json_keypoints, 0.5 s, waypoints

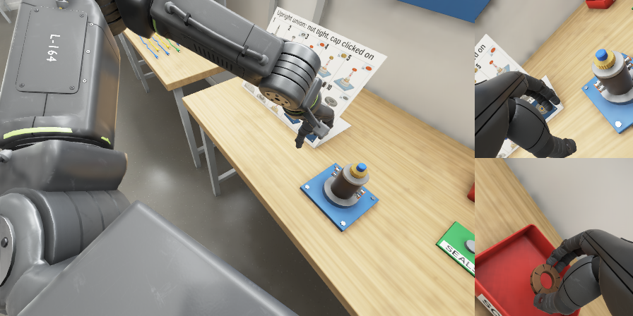R 699 -443 63, 0 0 -100, 100 -9 0, 36, tips 12 14 105, 20 63 105, 5 63 105, -8 34 50, -18 34 45. L 463 71 182, 0 0 -100, -91 42 0, 47, tips 13 -9 105, 20 -69 105, 6 -69 105, -8 -34 55, -18 -33 50. Base. Camera 117 39 524, 50 32 -80, 54 -84 0
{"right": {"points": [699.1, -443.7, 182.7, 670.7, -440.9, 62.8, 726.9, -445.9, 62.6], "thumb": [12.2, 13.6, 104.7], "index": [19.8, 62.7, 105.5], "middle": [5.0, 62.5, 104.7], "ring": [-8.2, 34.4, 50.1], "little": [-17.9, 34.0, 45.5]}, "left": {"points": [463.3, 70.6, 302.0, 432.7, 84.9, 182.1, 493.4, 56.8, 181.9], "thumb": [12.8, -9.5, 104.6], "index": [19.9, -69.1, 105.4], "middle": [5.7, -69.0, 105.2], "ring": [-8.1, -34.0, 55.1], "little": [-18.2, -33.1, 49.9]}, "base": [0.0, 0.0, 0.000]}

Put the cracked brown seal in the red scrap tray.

{"right": {"points": [699.3, -443.4, 137.0, 672.0, -440.6, 17.1, 726.0, -445.4, 17.0], "thumb": [11.2, 13.7, 104.8], "index": [19.8, 61.7, 105.5], "middle": [5.0, 61.5, 104.7], "ring": [-8.3, 34.5, 49.9], "little": [-17.5, 33.8, 45.9]}, "left": {"points": [463.2, 70.6, 302.0, 432.4, 84.9, 182.1, 493.5, 56.6, 181.9], "thumb": [13.3, -9.4, 104.6], "index": [19.4, -69.5, 105.4], "middle": [5.8, -69.2, 105.2], "ring": [-8.1, -34.0, 55.3], "little": [-18.2, -33.4, 49.3]}}
